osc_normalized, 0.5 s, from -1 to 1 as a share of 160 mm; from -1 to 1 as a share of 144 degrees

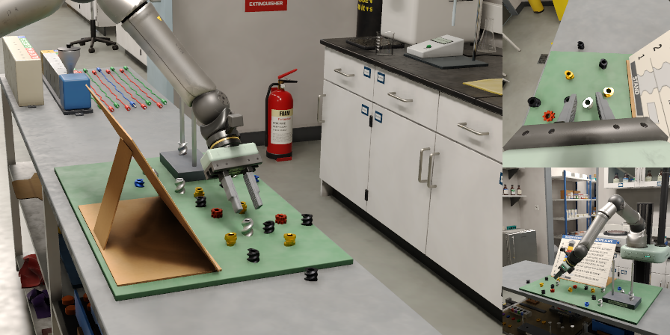R 647 -270 75, 11 -67 -73, -99 -16 0, 35. Base. Camera 97 -1694 661, 35 88 -32, 93 -36 1

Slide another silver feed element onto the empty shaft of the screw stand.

[-0.008, 0.004, -0.186, 0.000, 0.000, 0.000, 0.36, 0.000, 0.000, 0.000]
